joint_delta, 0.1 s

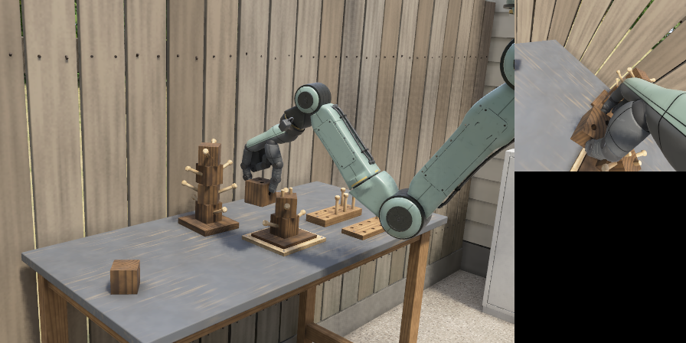R joints -24 26 114 -3 -103 4, 614 252 200, 0 2 -100, 95 32 1, 34, tips 20 20 149, 19 91 150, 8 54 76, -13 51 67. Torso joints 673. Camera -493 1048 569, 79 -56 -24, -57 -82 4

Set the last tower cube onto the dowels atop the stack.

R552519507514475485484t502521496i503480496m500499501r500499501
